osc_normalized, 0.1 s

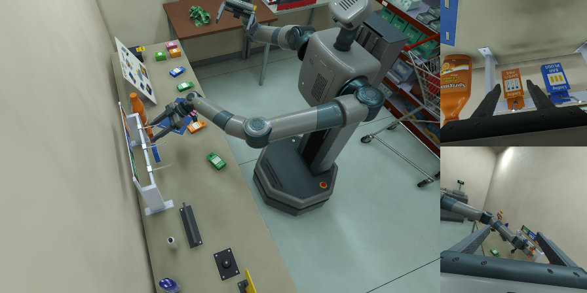R 412 -311 474, 56 83 -7, 82 -53 22, 128. L 886 -111 145, 86 1 -51, -1 100 0, 72. Base. Camera 839 711 1093, -19 -55 -81, -94 34 0

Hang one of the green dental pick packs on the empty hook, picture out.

[0.048, 0.016, 0.037, 0.096, 0.018, -0.007, -1.00, -0.073, 0.005, 0.002, 0.000, 0.000, 0.000, -0.13, 0.000, 0.000, 0.000]
